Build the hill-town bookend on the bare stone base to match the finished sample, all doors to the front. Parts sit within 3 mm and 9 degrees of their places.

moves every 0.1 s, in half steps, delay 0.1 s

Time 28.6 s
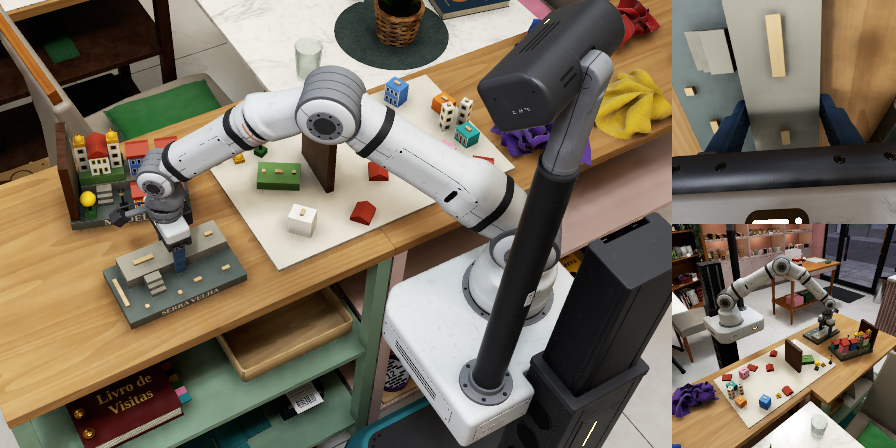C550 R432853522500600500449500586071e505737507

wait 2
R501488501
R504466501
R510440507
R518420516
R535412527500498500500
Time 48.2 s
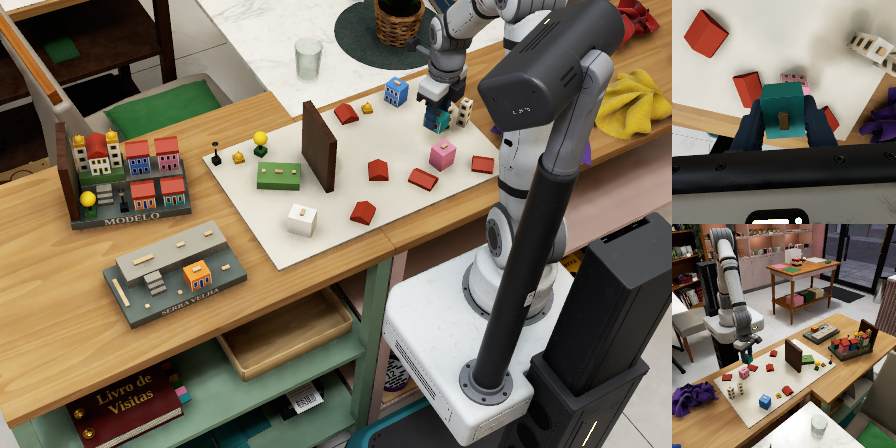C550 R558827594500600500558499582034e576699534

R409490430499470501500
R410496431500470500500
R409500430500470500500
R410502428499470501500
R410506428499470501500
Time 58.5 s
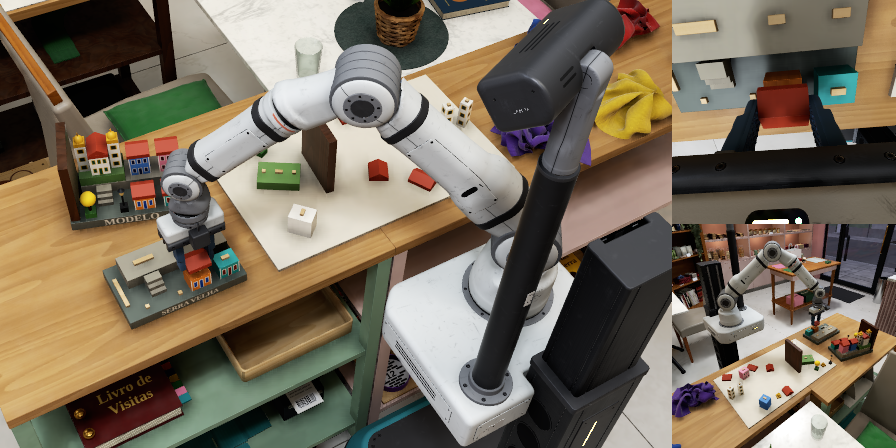C550 R446838508500600500586500551045e517720500

hold
R500508500
R500518500
R500522500
R500518500
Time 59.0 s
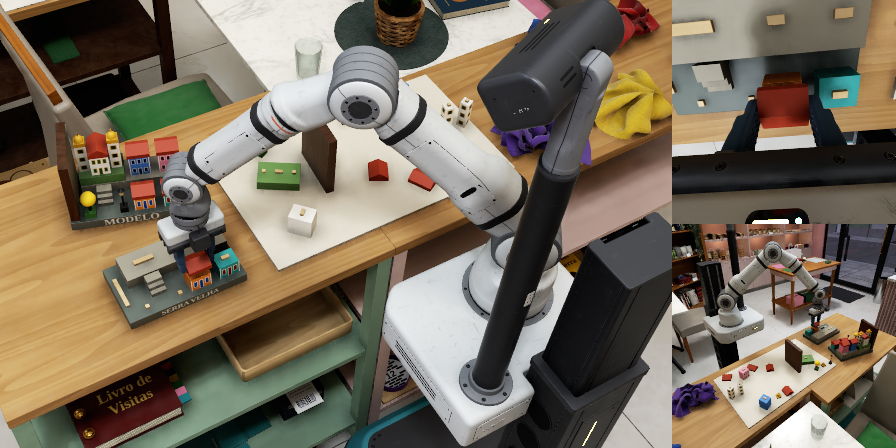C550 R445842508500600500586500551045e515721500

R501514499
R500512500
R500510500
R500508500
R500506500
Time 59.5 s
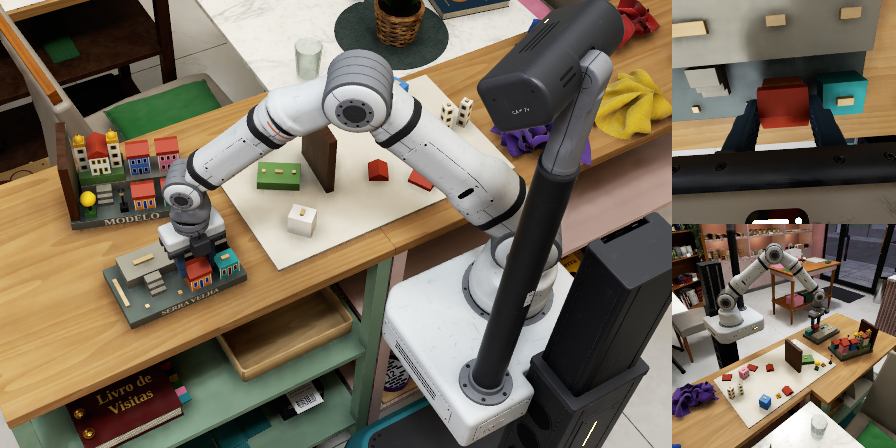C550 R446845508500600500586500551045e514723500

hold
hold
R500504500500500500511
hold
hold
hold
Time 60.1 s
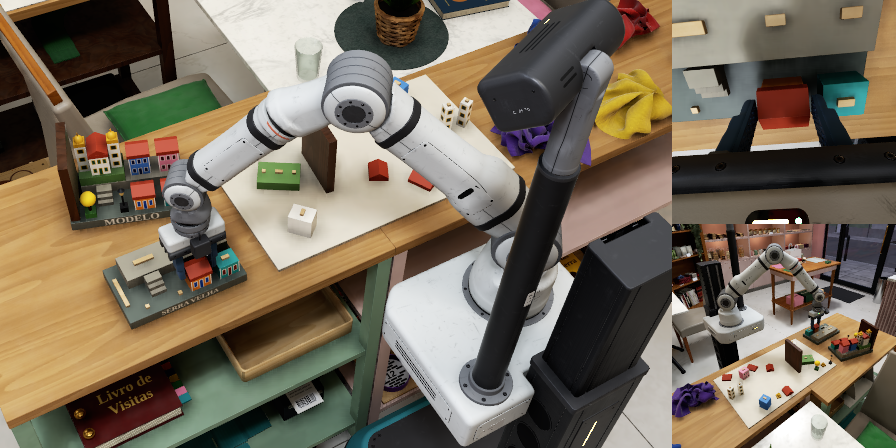C550 R445845508500600500586500551056e514723500

R500486500
R500468500
R506450509
R517446526
R528446548
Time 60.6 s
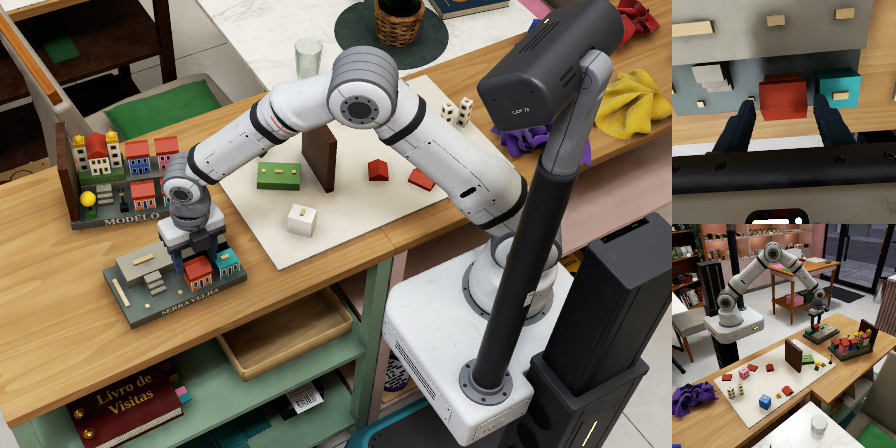C550 R446838509500600500586500552056e518718501

R542450568500502500500
R549456581
R551462587500502500500
R551466590
R553468591501502499500
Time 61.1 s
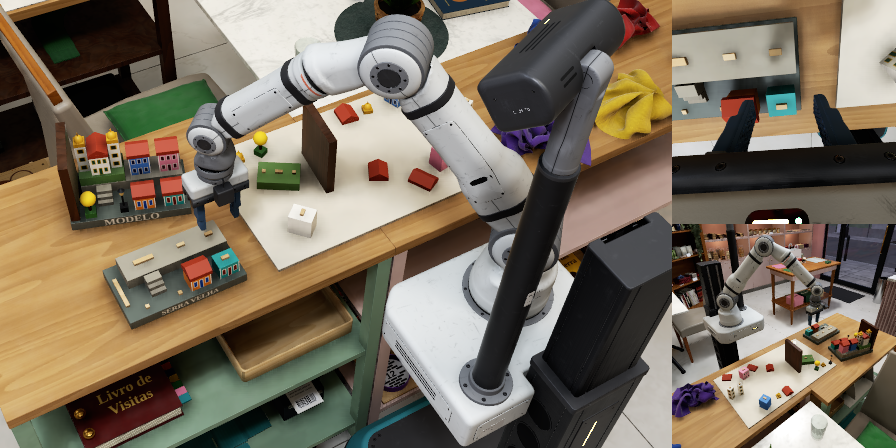C550 R458826529499600500586501550056e531710510

R554470590501504499500
R554470590
R553472591500502500500
R554474590
R553476591501502499500
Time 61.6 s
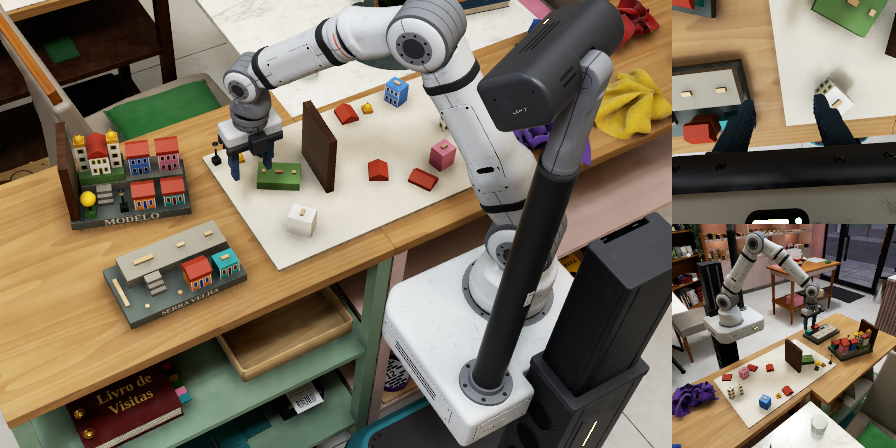C550 R472818554499600500587501548056e541705518

R553476591501502499500
R553478591500502500500
R554478593500502500500
R554480593501504499500
R554486593
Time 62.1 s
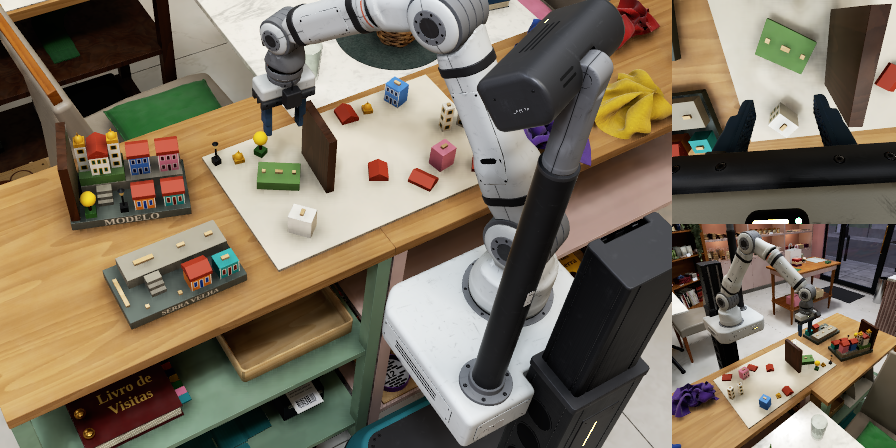C550 R487812578499600499588501547056e548705527

R554492593
R554496593500502500500
R554504593
R554512593500502500500
R553522591501502499500
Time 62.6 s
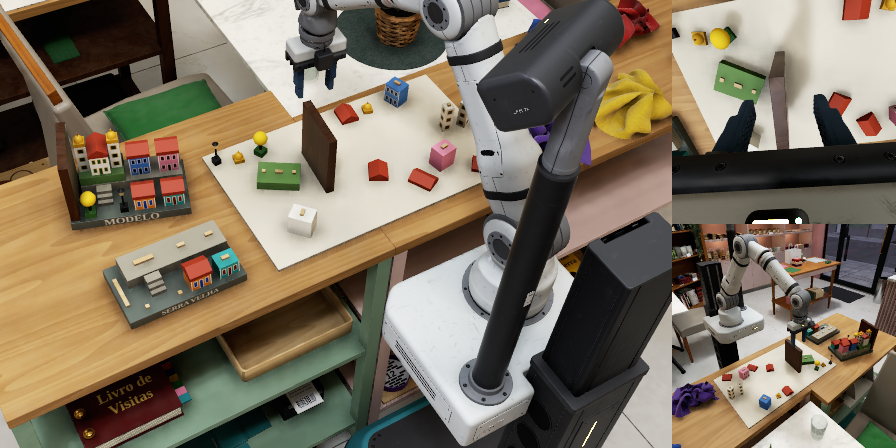C550 R501811603499600499589501545056e552709540

R551534587501504499500
R547550580
R542566571
R535580558
R528592546
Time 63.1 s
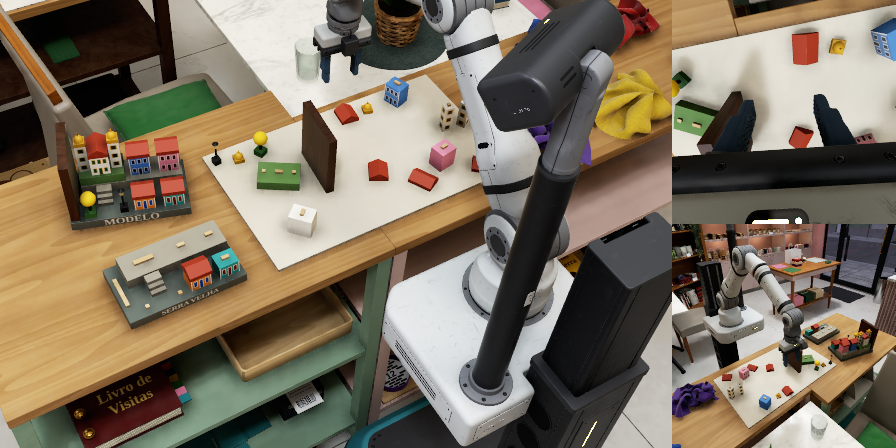C550 R514824625500600499590500543056e553721555

R519594531501502501500
R510588518
R506572509
R503552503
R501530501501500499500
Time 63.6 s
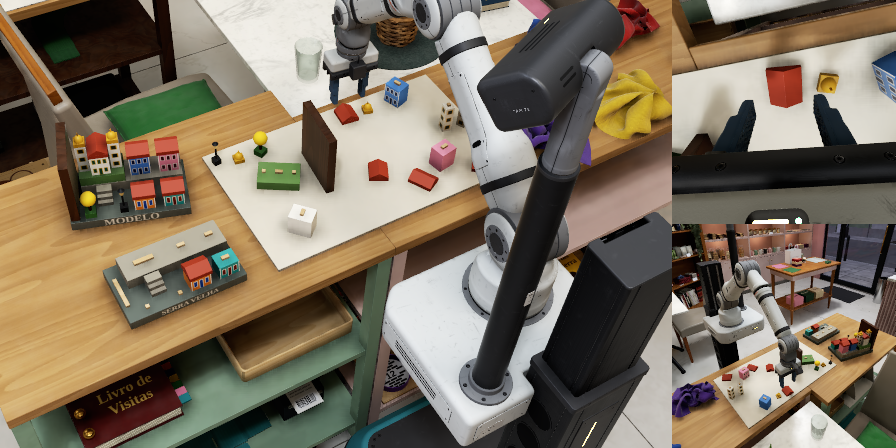C550 R517846631499600500590501543056e551732565

hold
hold
hold
hold
R500500500500500500496
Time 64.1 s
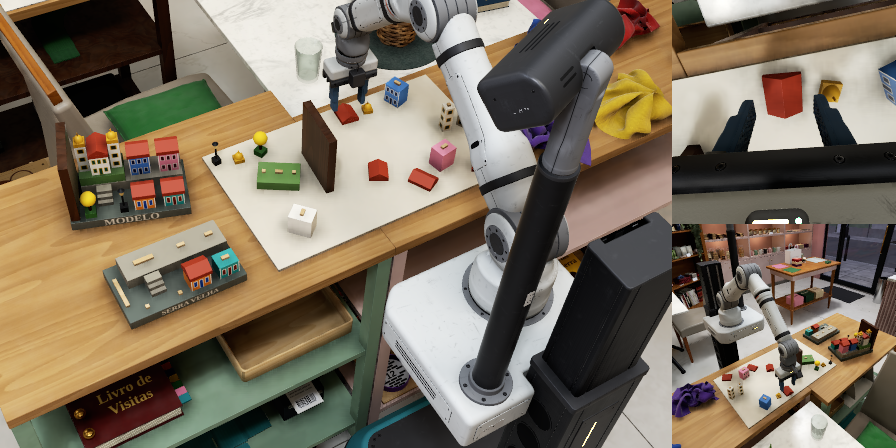C550 R518849631500600500590500543056e551733565

hold
hold
hold
R500504497
R500514497
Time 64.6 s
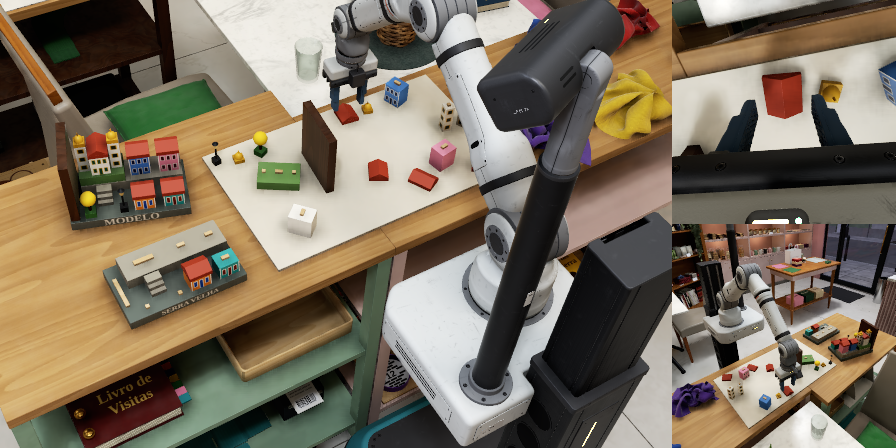C550 R518849631500600500590500543052e551733565

R499524499
R499532501
R500530500
R501524499
R501514499
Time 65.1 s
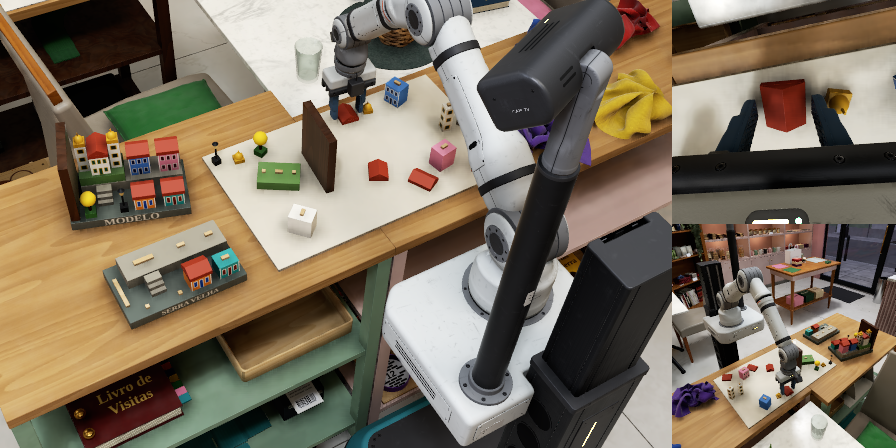C550 R517856631500600500590500543052e550737567

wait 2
R500500500
hold
R500500500500500500460
R500498500500500500460
R500498500500500500460
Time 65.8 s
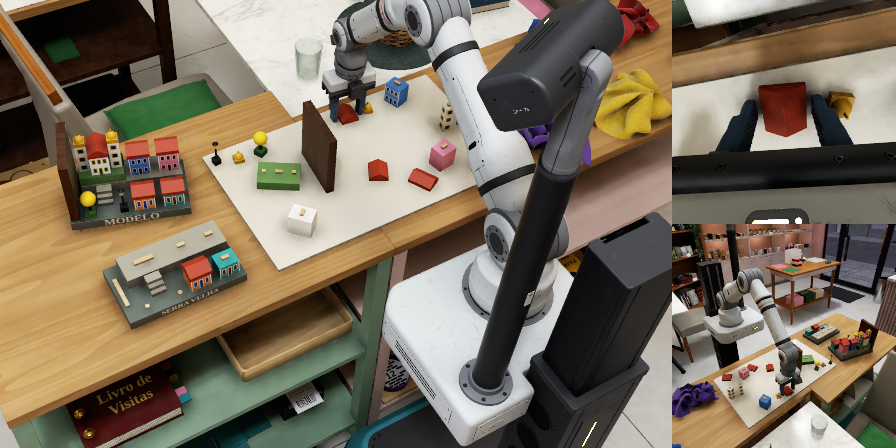C550 R517857631500600500590500543052e550737568

R500500500501500501460
R500500500500500500460
R500500500500500500490
R499488499500500500490
R500466497500500500490
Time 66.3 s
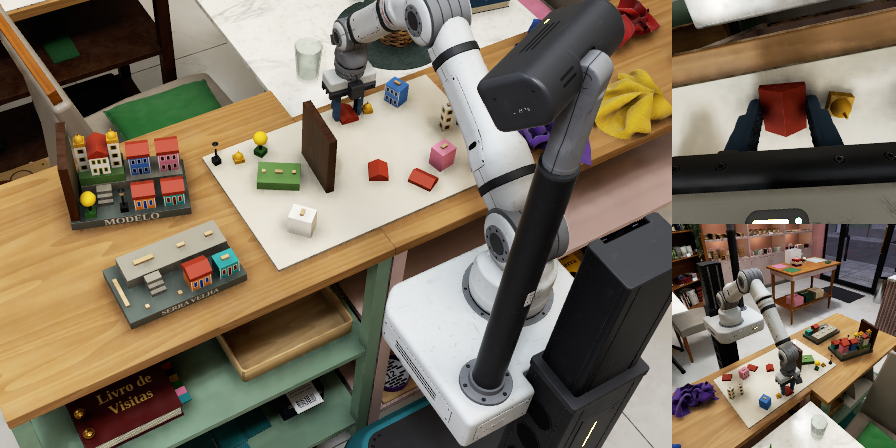C550 R517857631500600500590500543041e550737567

R499436496500502500500
R496410493
R492396483500506500500
R488392473500510500500
R482394462500514500500
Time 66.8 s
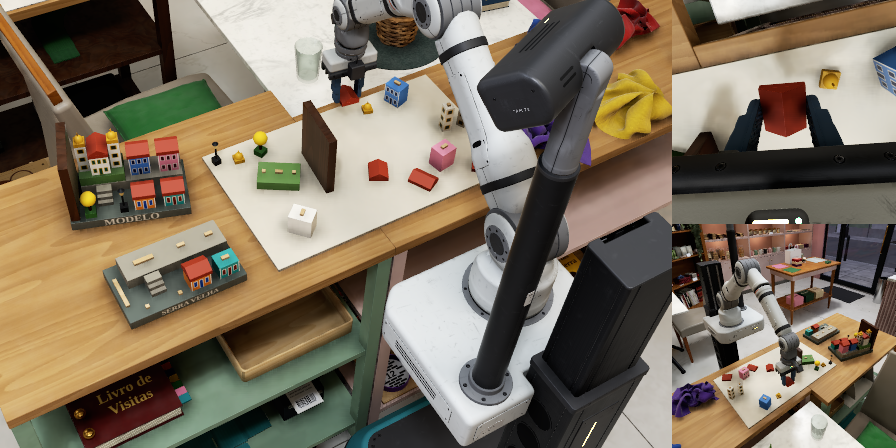C550 R516836628500600501592500540041e553723558

R474400450497518500500
R467414435497524500500
R460430422500528500500
R456446412500532500500
R452464405497534500500
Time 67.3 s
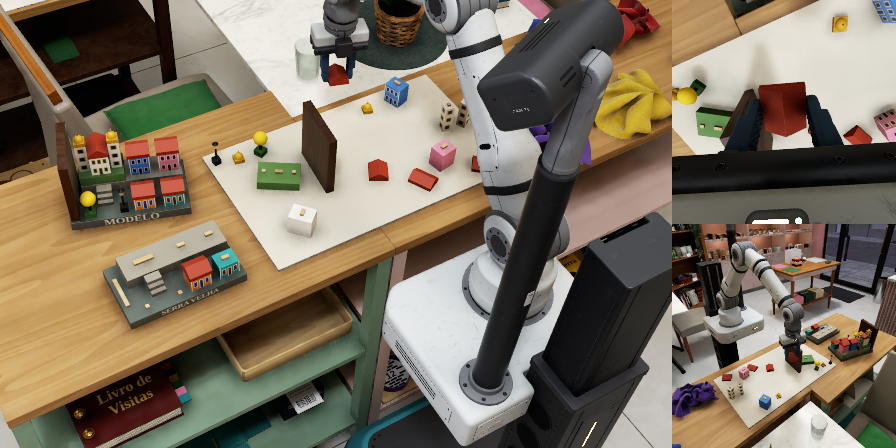C550 R507813612499600501598500520041e554710541

R449480402497536500500
R447492400500536500500
R447502398500538500500
R447512398499538501500
R449520399499536501500
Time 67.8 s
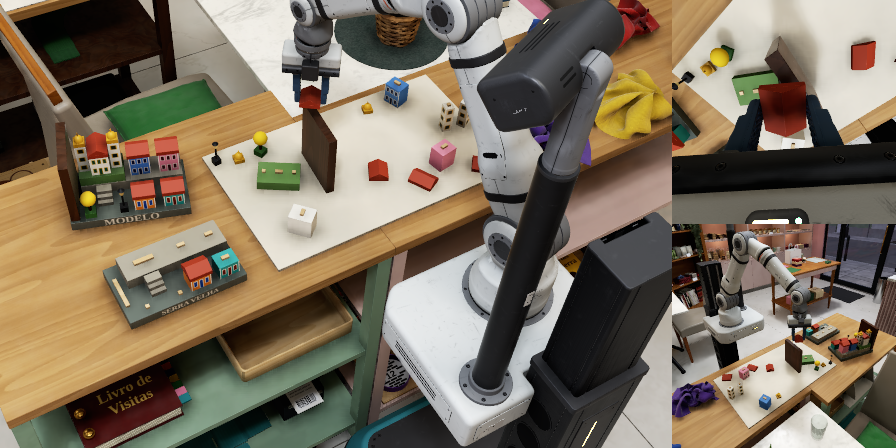C550 R494810585500600501599500486041e551704527

R450524400499536501500
R450526400499536501500
R449528402500536500500
R449530402500536500500
R449532402499536501500
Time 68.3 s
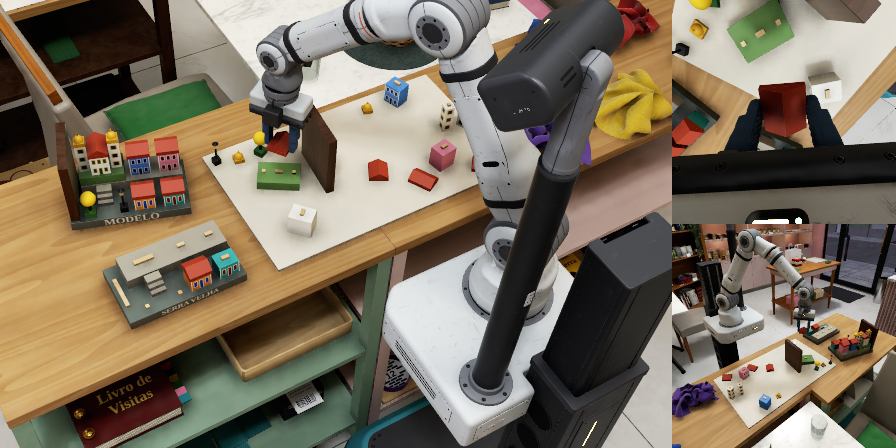C550 R480817558500600501589501454041e543704518

R450532403499536501500
R450534403499536501500
R450536403499536501500
R452540405500536500500
R453542412501534501500
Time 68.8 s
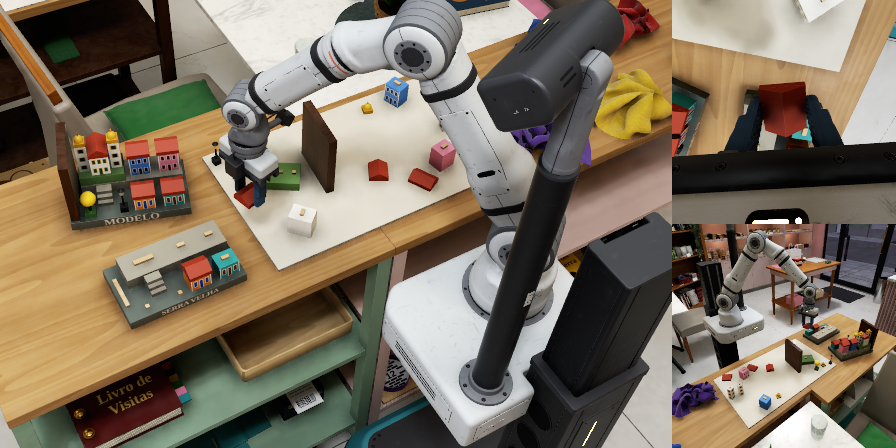C550 R467827532500600500569501427041e533708508

R458548420499528501500
R470544440499522501500
R482538464499514501500
R492524483
R497512494500502500500
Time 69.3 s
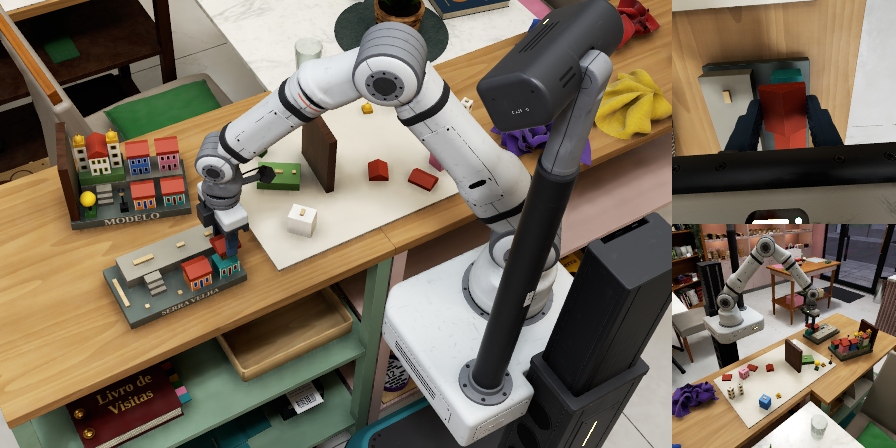C550 R458838516499600500553501415041e524714503

hold
hold
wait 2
R501506499
R501516499499500501500
R500520500
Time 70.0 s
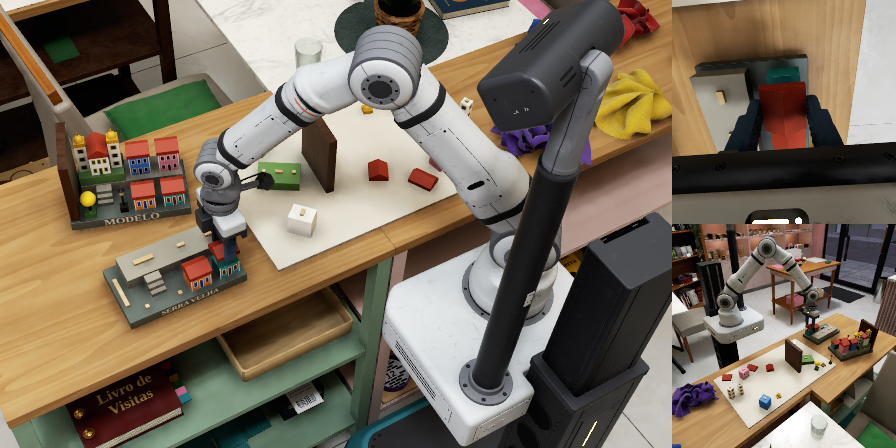C550 R458840516499600500552501415041e523715503

R500520500
R500516500
R500512500
R500510500
R500508500
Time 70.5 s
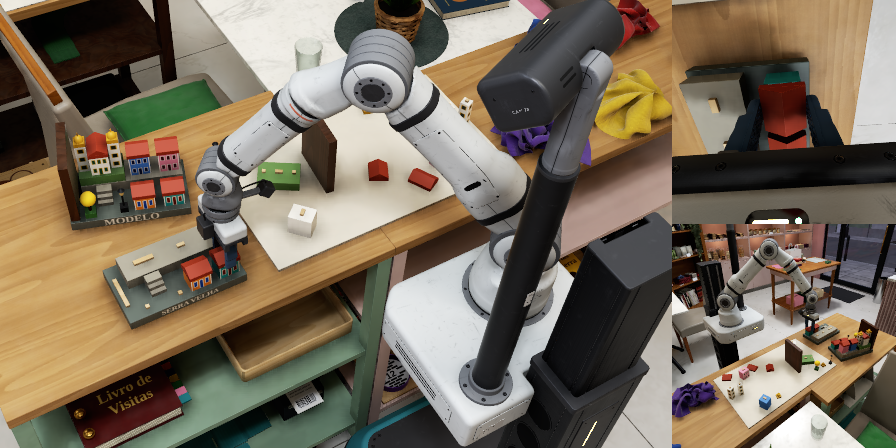C550 R458844516499600500552501415041e521717504

hold
R500502500
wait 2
R500502500500500500516
R500500500
hold
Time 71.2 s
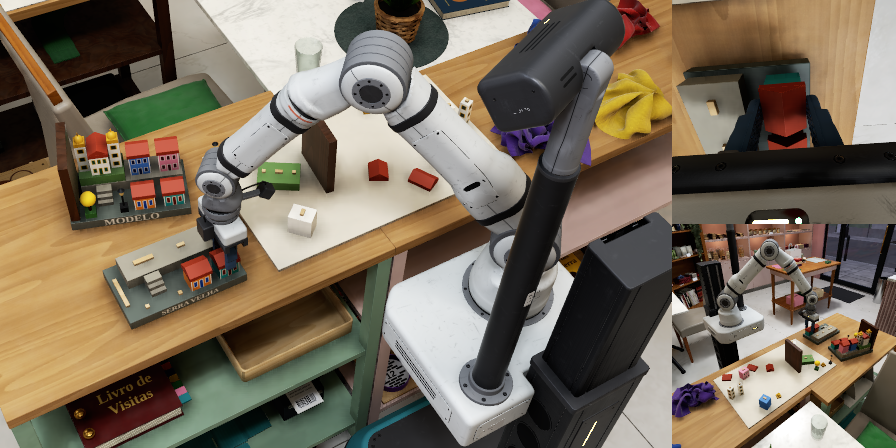C550 R458845516499600500552500415048e520717504

R500492500
R501476501
R504454504
R510430513500498500500
R518414524
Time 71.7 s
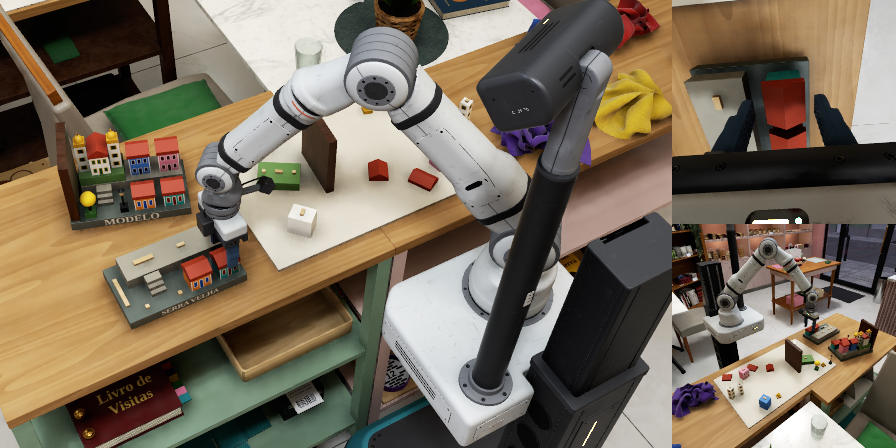C550 R459838516499600500552501415057e526712504

R528412543500496500500
R539420560500496500500
R549434573500496500500
R554448578501494499500
R557462584501494499500
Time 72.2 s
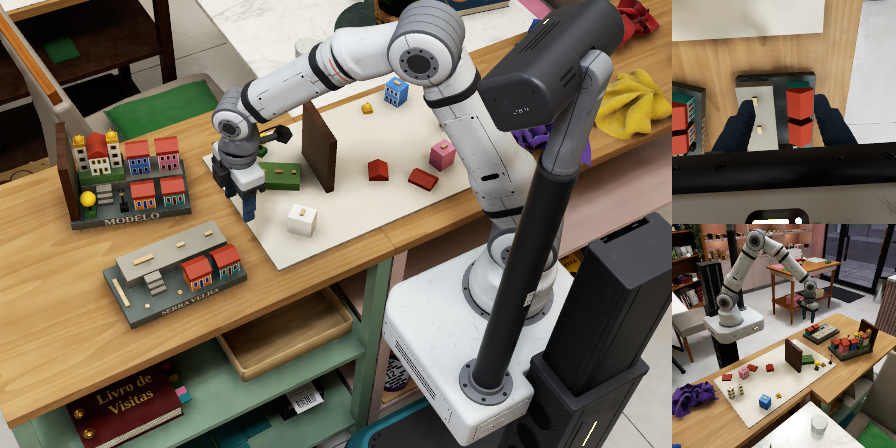C550 R468818531498600500555501417057e542702508

R558472588500494497500
R561480591499494499500
R561486591500492500500
R561494591501492499500
R561498591501494499500
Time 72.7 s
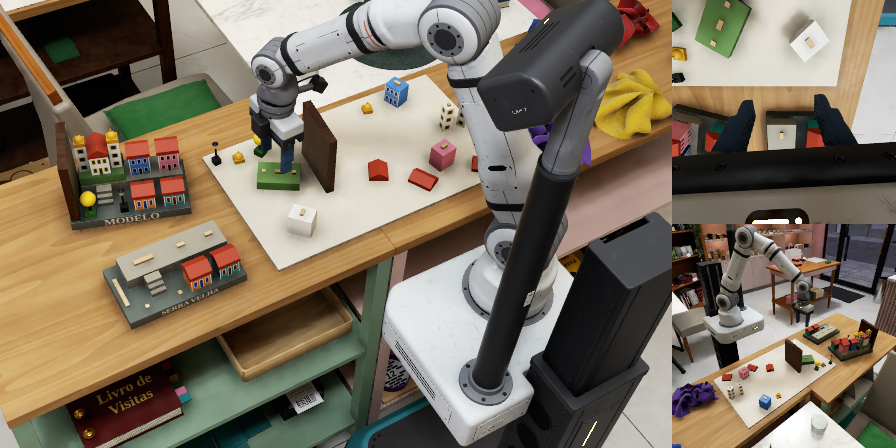C550 R484811555498600499561500420057e551700516

R561502591501494499500
R561504591503494500500
R561508591501494499500
R561510591500494500500
R561512591500492500500
